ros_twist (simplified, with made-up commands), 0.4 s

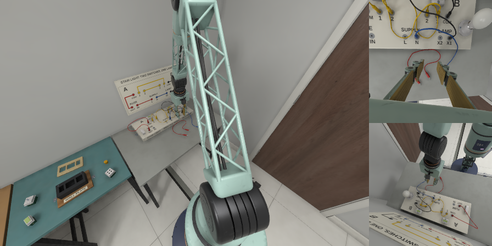R 693 -363 937, 9 -11 -99, -13 -99 10, 48. Base. Camera 42 156 1631, 55 -47 -69, -65 -76 0

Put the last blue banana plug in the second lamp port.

twist: {linear: {x: -0.082, y: -0.106, z: 0.006}, angular: {x: 0.05, y: 0.98, z: 0.30}}
gripper: {position: 0.048}
cmd_vel: {linear: {x: 0.000, y: 0.000}, angular: {z: 0.000}}
